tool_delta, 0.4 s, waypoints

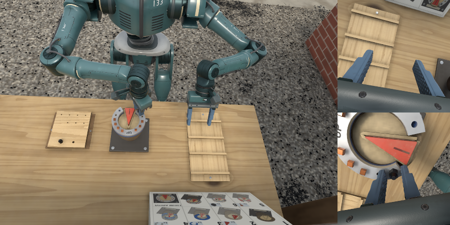R -38 753 455, -1 100 0, -57 0 82, 26. L 198 724 397, 1 86 -52, -100 -1 -4, 70. Base. Camera 913, 9 85 51, 99 -11 0

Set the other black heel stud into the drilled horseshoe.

R500500499501500416500 L500500500 B500500500
